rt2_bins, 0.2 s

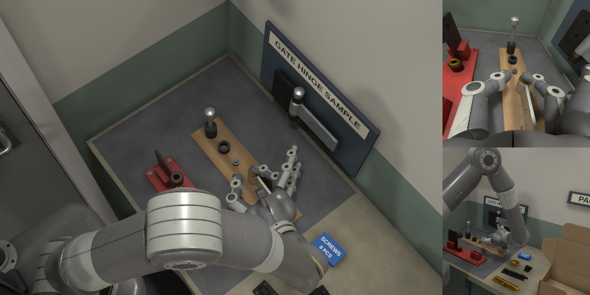R 493 -12 70, 24 89 -38, 97 -21 13, 21, tips 0 -23 176, 30 124 157, 0 21 178, -30 124 158. Camera 157 -364 1227, 26 35 -90, 79 -61 -1

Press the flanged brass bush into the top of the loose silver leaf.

0 128 128 128 128 128 128 215 128 128 128 128 128 128 128 128 128 128 128 128
